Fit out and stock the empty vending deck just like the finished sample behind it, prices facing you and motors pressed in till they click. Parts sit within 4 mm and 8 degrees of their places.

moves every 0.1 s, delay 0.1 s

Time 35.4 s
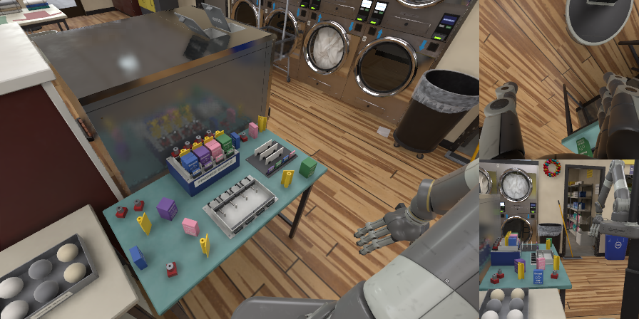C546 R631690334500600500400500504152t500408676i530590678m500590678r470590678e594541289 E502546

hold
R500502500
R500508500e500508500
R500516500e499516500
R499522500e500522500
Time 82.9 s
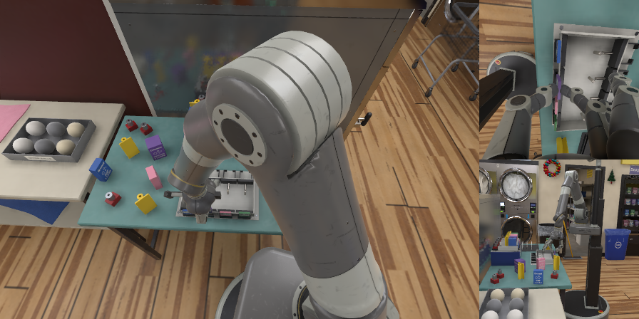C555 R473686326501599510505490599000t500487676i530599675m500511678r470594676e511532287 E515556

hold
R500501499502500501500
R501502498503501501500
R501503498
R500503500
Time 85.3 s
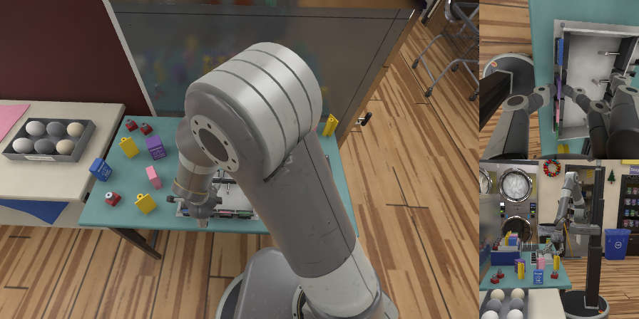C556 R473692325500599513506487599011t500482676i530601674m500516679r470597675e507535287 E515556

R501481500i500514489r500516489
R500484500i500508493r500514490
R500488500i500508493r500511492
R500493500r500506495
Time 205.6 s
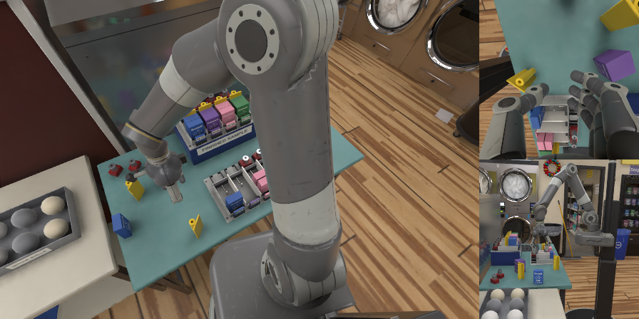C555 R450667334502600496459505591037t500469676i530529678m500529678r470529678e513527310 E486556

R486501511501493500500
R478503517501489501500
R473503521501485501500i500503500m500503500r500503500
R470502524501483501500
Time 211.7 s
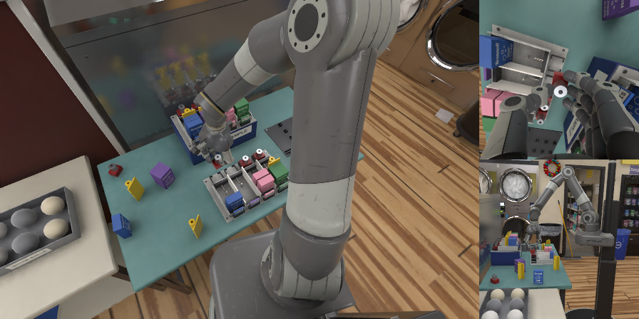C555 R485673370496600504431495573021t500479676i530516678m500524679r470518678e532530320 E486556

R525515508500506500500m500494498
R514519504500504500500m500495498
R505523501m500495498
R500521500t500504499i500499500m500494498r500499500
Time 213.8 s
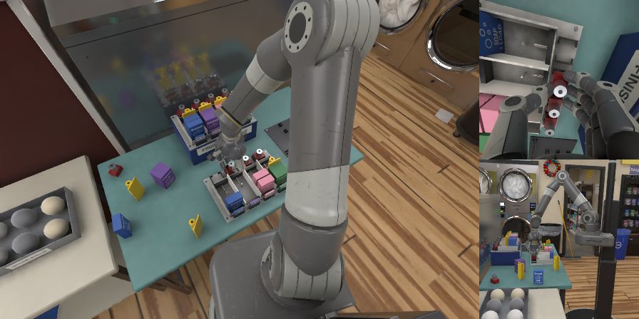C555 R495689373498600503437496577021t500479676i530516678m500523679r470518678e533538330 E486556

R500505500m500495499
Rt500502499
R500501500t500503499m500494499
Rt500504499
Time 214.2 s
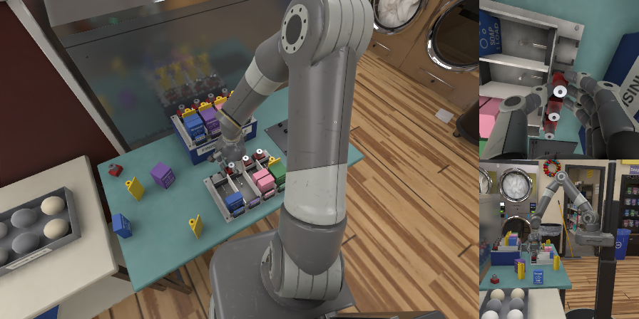C555 R495691373498600503437496577022t500478676i530517678m500523679r470519678e533539332 E486556

Ri500499500m500494498
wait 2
R500501500t500502499m500497499
Rt500499500i500501500m500500501
Rt500498500i500502500m500502500r500502500
R500500500t500497500i500504500m500503500r500503500
R500496500t500496500i500505500m500504499r500505500
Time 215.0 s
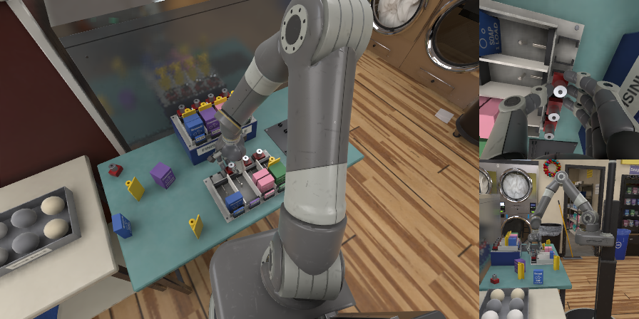C555 R495691373498600503437496577023t500477676i530517678m500524679r470520678e533539332 E486556

R500491500t500493500i500509500m500506500r500507500
R500487500501499501500m500502499r500505500
R499487501502498502500
R499492501i500503500
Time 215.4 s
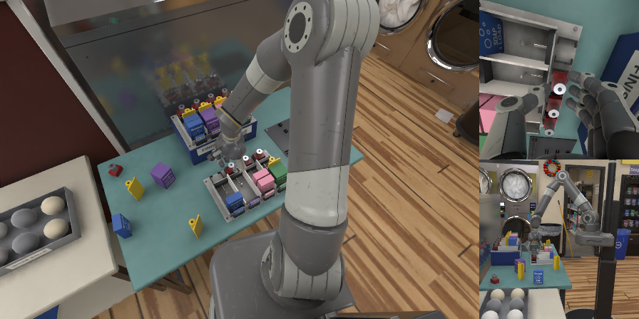C555 R495688373497600504436495577034t500472676i530525678m500529679r470526678e534537329 E486556

R499497501
R499499501501500500500r500501500
R500500500
R501500499500500500500
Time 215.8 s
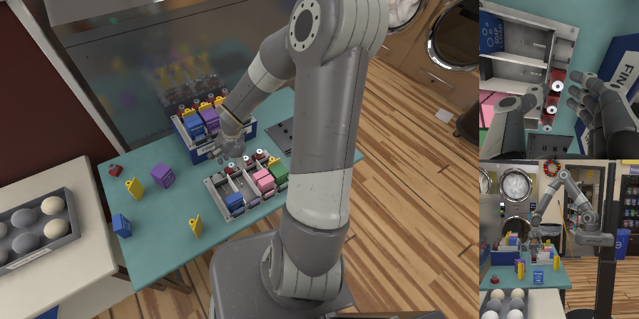C556 R494686374496600506436493576035t500470676i530527678m500528678r470527678e534536327 E486556

hold
R500500501
Rt500505499i500497500m500496500r500497500
Rt500511499i500489500m500489500r500489500
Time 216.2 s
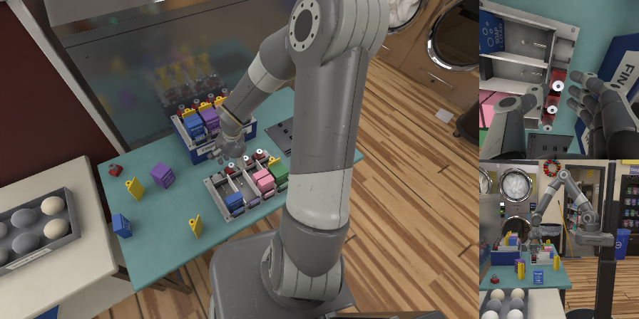C555 R494686374496600506435493576035t500470676i530527678m500528678r470528678e535536327 E486556

R500501500t500508497i500497499m500497499r500497499
Rt500503500i500499500m500498500r500499500
R500500500t500504500i500496500m500495500r500496500
Rt500502501i500497501m500496501r500497501
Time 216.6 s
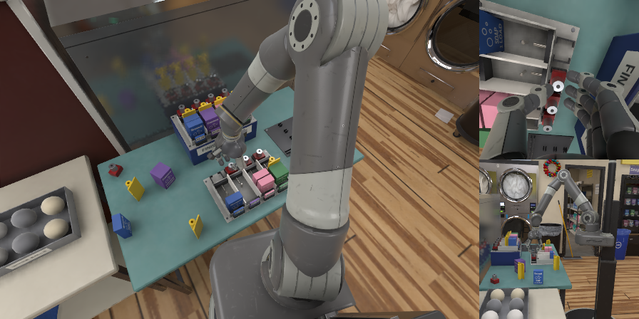C555 R494686374496600506436493576020t500478675i530521677m500522678r470521677e534536328 E486556

Rt500503500m500495500
Ri500499500r500499500
Rt500512496i500493498m500493498r500493498
Rt500502501i500497500m500499500r500497500
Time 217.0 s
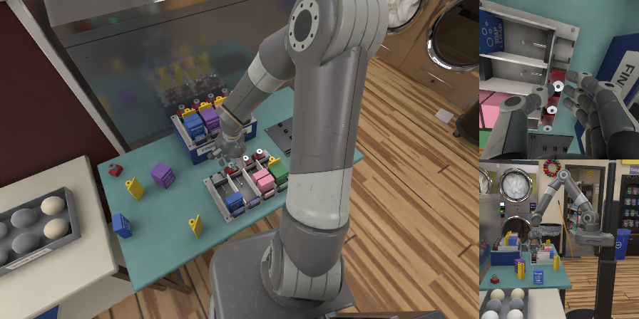C555 R494686374496600506436493576014t500480675i530519678m500518678r470519678e534536328 E486556

Rt500505498i500497499m500497499r500497499
Rt500496502i500501501m500502501r500501501
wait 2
R500501500
hold
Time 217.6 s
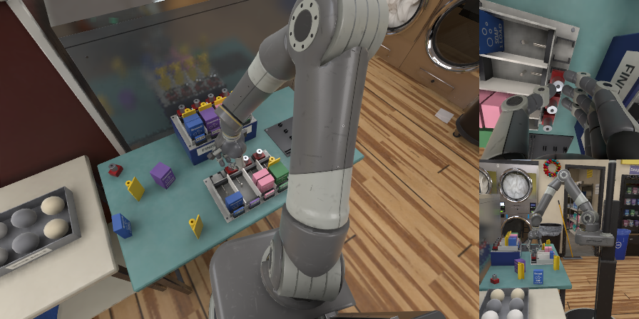C555 R494686374496600506436493576010t500482675i530516678m500516678r470517678e534536328 E486556

R500502500
R500502500
R500503500
R500505500
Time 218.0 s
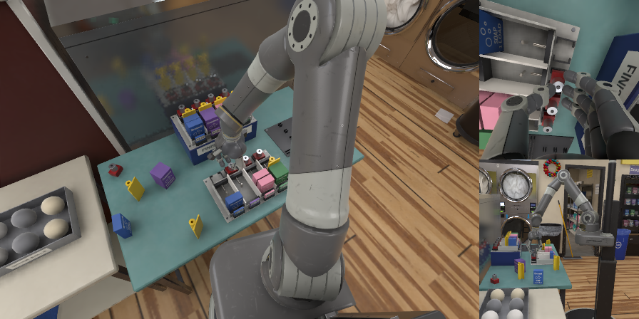C555 R494687374496600506436493576011t500482676i530517678m500516678r470517678e534536328 E486556

R500507500
R500508500
R500510500t500498501
R500511500
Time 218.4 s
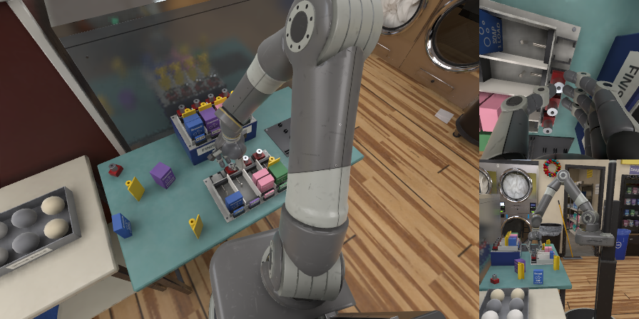C555 R494688374496600506435493576010t500483675i530517678m500517678r470517678e533537329 E486556

R500510501t500497502
hold
Rt500498501i500499500r500499500
Rt500501500i500497499m500498500r500497499
hold
Rt500502500
hold
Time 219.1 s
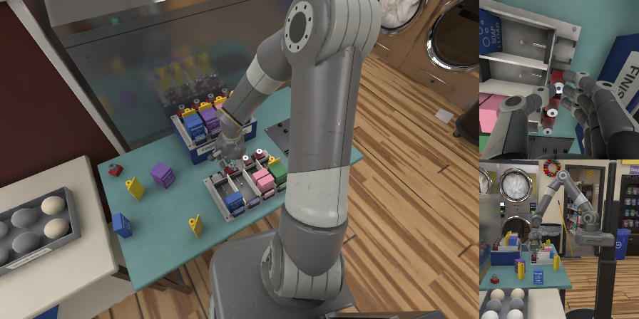C555 R494688374496600506435493576010t500483674i530514677m500517677r470514677e533537330 E486556

R500510501
R500511501
R500512501m500498500
hold
R499512501
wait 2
R499507501t500499501i500502500m500500501r500502500
R500502501t500491502i500510501m500508501r500510501
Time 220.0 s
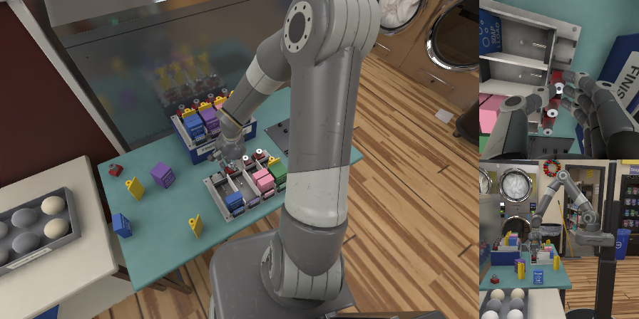C555 R494688374496600506435493576010t500483673i530514677m500517677r470514677e533537330 E486556

R500495501t500482502i500519501m500515501r500519501
R499487500t500479502i500520501m500519501r500520501
R497481499t500483501
R494480497500501500500t500491501
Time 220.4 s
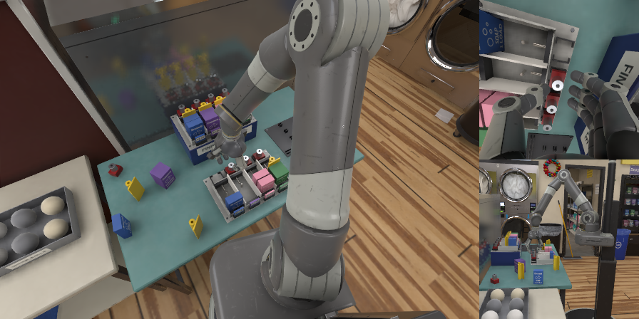C555 R494684374496600506435493576041t500467675i530532678m500532678r470532678e534535327 E486556

R485484494499502501500
R475488491499504501500
R465488489499505501500
R457488487499506501500e483498496
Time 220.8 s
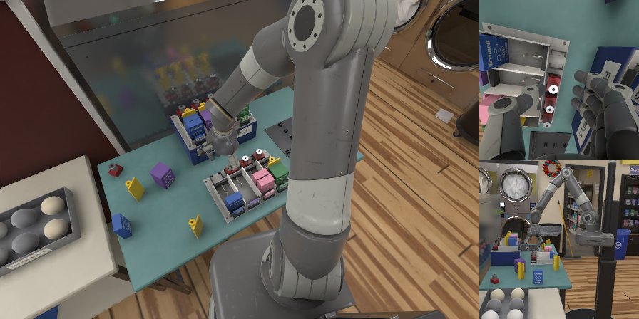C555 R487678371495600505438493578051t500462676i530536678m500536679r470536678e532532322 E486556

R453489486499507501500e481500498
R451489487498508501500
R449491489498508501500
R449493491499507502500
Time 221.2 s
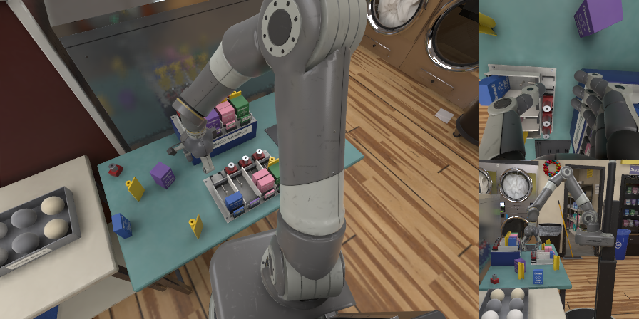C555 R465672365494600504449494585052t500461676i530536678m500536679r470536678e524531321 E486556

R449496493499507502500
R448497495499508502500
R447498497499508502500
R447498499499508502500
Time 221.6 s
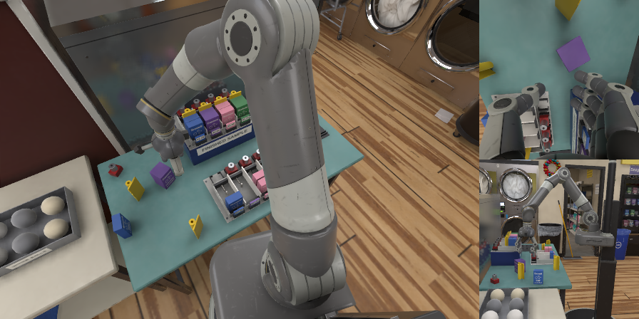C555 R445671362493600503458494590052t500461676i530536678m500536679r470536678e512535323 E486556

R448497500499508502500
R449498503500508502500e473518508
R448499505500508502500
R448500506500508502500
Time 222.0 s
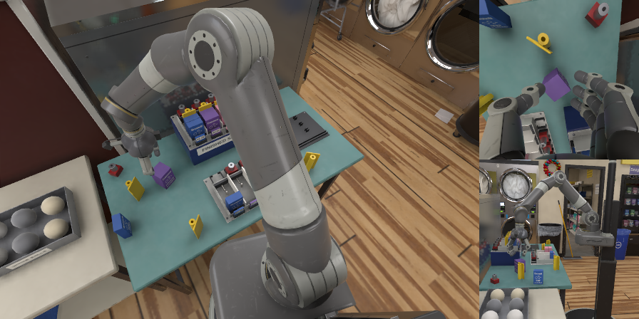C555 R419670363491600502471495596052t500461676i530536678m500536679r470536678e499542326 E486556

R449503508500507503500
R450508510500507503500
R451512513500507502500
R453515514500507502500
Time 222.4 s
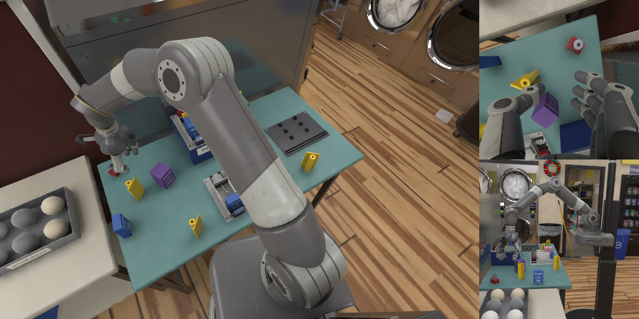C555 R396672366489599502483496598052t500461676i530536678m500536679r470536678e485554329 E486556

R458516513500507502500
R464515512501506502500
R471514511501504502500
R479514509501503502500
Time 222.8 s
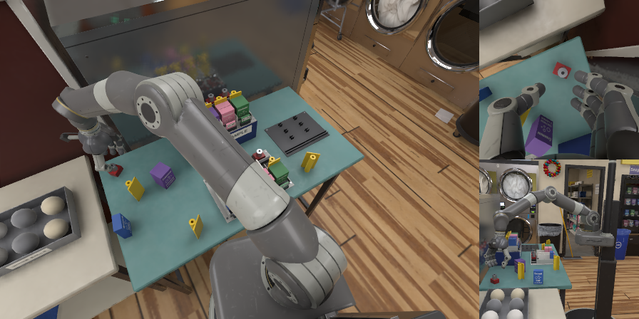C555 R378678371488599503492496600052t500461676i530536678m500536679r470536678e470571330 E486556

R489513506
R496512502
R500508501
R501503500500500501500
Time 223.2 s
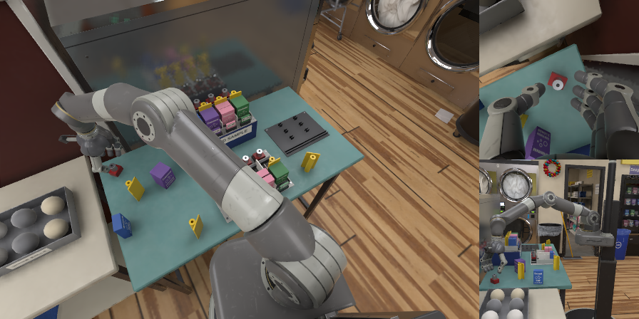C555 R373684373487599503494496600052t500461676i530536678m500536679r470536678e465580330 E486556

R501500501
hold
R500500500
hold
R500501499t500505500i500495500m500495500r500495500
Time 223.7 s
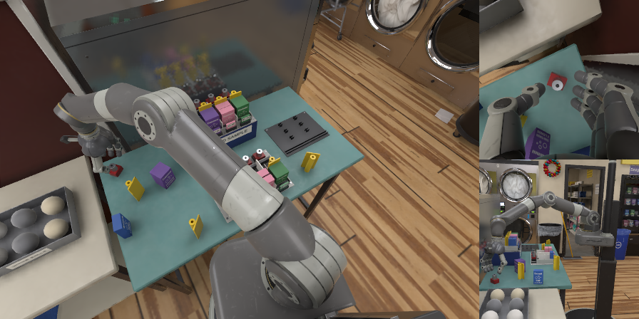C555 R374684374486599503494496600052t500461676i530536678m500536679r470536678e466580330 E486556

R501504500t500513500i500487500m500487500r500487500
R501509500
R501513500t500513500i500487500m500487500r500487500
R500515500t500504499i500498499m500497499r500498499
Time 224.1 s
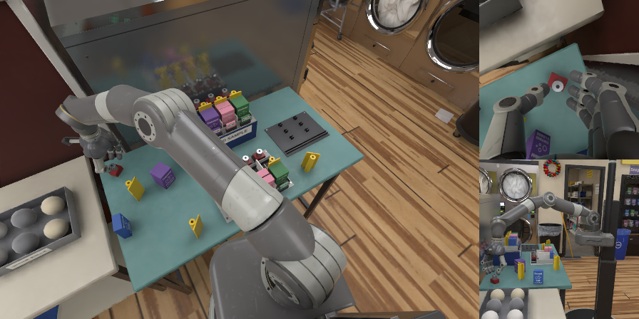C555 R374687374486599503494496600031t500472676i530525679m500526679r470525679e465581330 E486556

R500515500t500508497i500495498m500495498r500495498
R501513500t500502499i500498499m500498499r500498499
R501509500t500506498i500496499m500495499r500496499
R501506501i500497500r500497500
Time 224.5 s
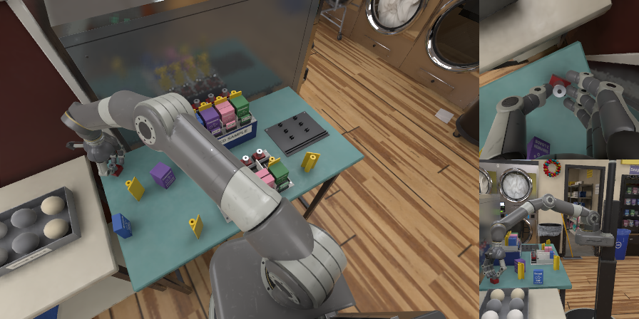C555 R374693373486599503494496600023t500476675i530520677m500522678r470520677e465584331 E486556

Rt500506499i500497500m500494499r500497500
Rt500506499
Rt500507499i500498500m500494499r500498500
Rt500507498m500493498
R500501500t500508498i500498499m500492498r500498499
R500494500t500509497i500498499m500491497r500498499
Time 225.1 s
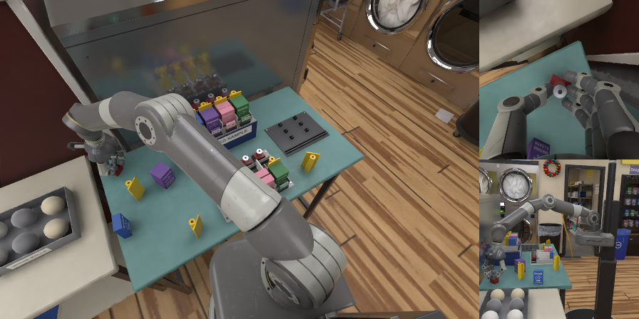C555 R374693374486599503494496600021t500478675i530517677m500522678r470517677e464585331 E486556

R501485501500499500500t500510497i500498499m500490497r500498499
R506479500500496500500i500498500m500489497r500498500e510486504
R514477499500491500500i500498500m500488497r500498500
R524478498500485500500
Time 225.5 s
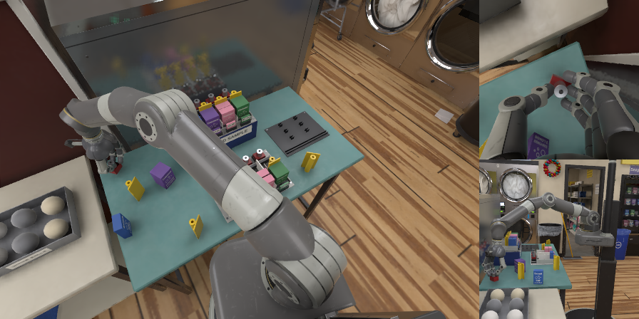C555 R375688374486599503492496600020t500480675i530515676m500524679r470515676e467581332 E486556

R533477497500479500500t500507498m500489497
R542476497499473500500t500505498i500501500m500490497r500501500
R547475497499470499500t500503499
R549475497499469499500t500502500i500502501m500491498r500502501
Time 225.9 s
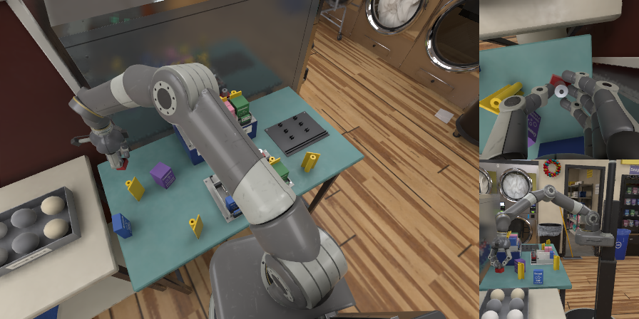C555 R389678372485599499462495592021t500480675i530513676m500524679r470513676e480567336 E486556

R549476496499468499500i500502501r500502501
R551479497499467499500m500490497
R552484497499467499500t500503499m500493497
R552490497499466499500t500502499i500502500m500494498r500502500e540487506
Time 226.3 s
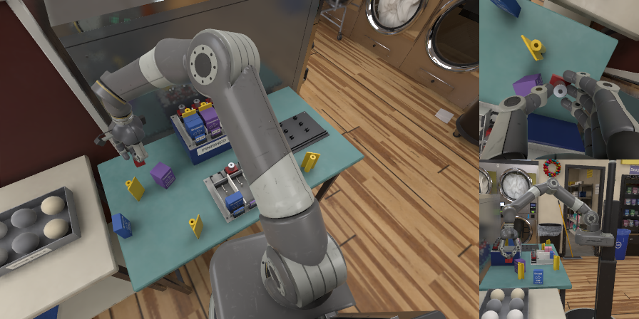C555 R410668371487599493423495564021t500478676i530515677m500523679r470515677e498554338 E486556

R552495497499466499500
R553499497499467499500t500502499
R552501496499466499500t500504499m500493498
R552505496499466499500t500506498i500499500m500492498r500499500
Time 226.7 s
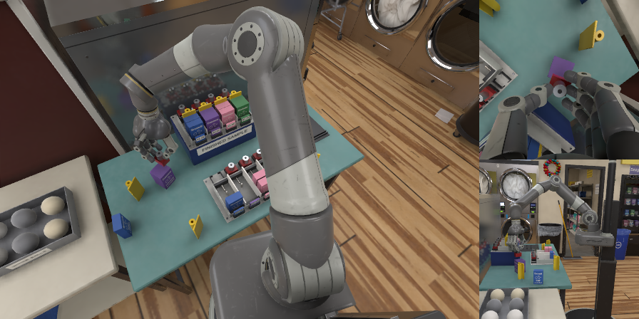C556 R433666369493599488402495518022t500477676i530517677m500522679r470517677e515548339 E486556

R552508496499466499500t500507498i500498500r500498500
R552511496499466499500
R552514496499467499500
R548515496500469499500t500505498e527500500
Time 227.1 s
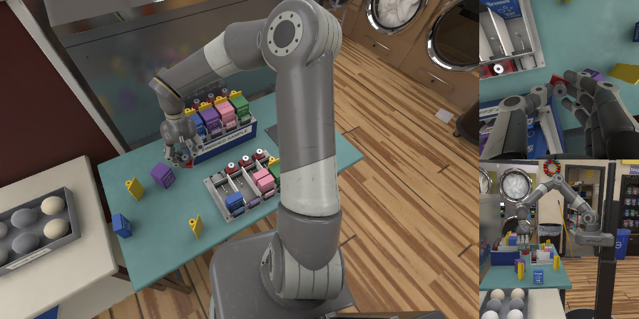C555 R456669367500599486406495466021t500478676i530516677m500522679r470516677e529545338 E486556

R544516496500472499500t500503499i500501500m500493498r500501500
R535517497500477499500t500502499
R526518498500483499500i500502501m500494498r500502501
R514521498499491500500
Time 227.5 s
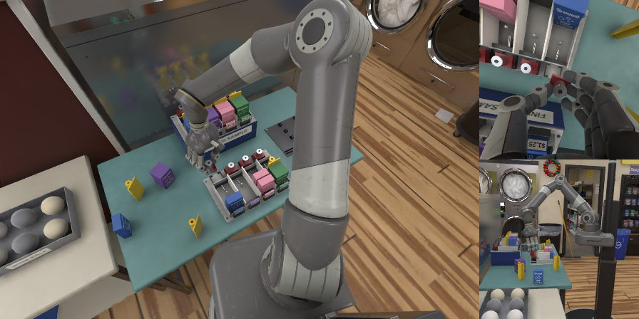C555 R475676366506599488429496430022t500478676i530516677m500523679r470516677e539546338 E486556

R505524500500497500500i500501500m500493497
R501521500t500504499
R500515499m500493498
R500508500t500505499i500499500r500499499
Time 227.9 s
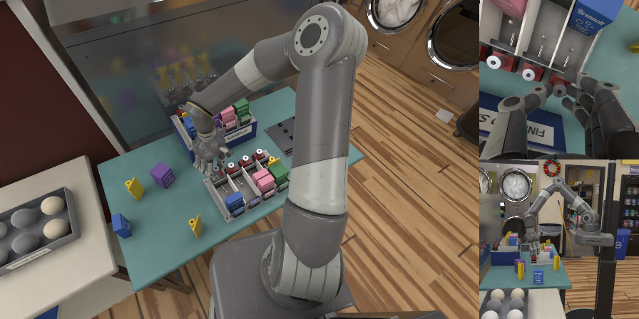C556 R479685365507599488435495424022t500477676i530517678m500522679r470517678e539550342 E486556

R501503500500500500500t500506498m500493498
hold
R500500500
Rt500504499m500493498
